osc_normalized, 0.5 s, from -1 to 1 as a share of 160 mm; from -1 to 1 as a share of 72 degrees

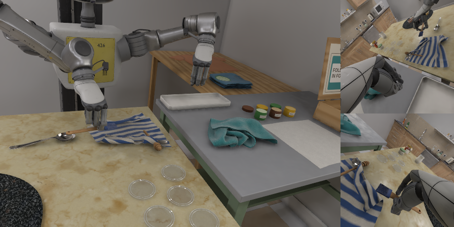R 615 -104 834, 1 0 -100, 99 11 1, 2, tips 18 39 122, 19 64 124, 7 49 68, -11 46 60. L 540 299 934, -8 5 -100, -82 57 9, 0, tips 18 -46 133, 26 -56 136, 6 -55 134, -11 -55 131. Base. Camera 1307 -284 1245, -76 48 -44, 48 87 13

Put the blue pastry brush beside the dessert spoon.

[-0.438, -0.457, -0.022, -0.003, -0.003, -0.057, 1.00, 0.000, 0.000, 0.000, 0.000, 0.000, 0.000, 0.000, 0.000, 0.000, 0.000, 0.000, 0.000, -0.001, -0.006, 0.003, 0.000, 0.000, 0.000, 1.00, 0.000, 0.000, 0.000, 0.000, 0.000, 0.000, 0.000, 0.000, 0.000, 0.000, 0.000, 0.000, 0.000, 0.000, 0.000]
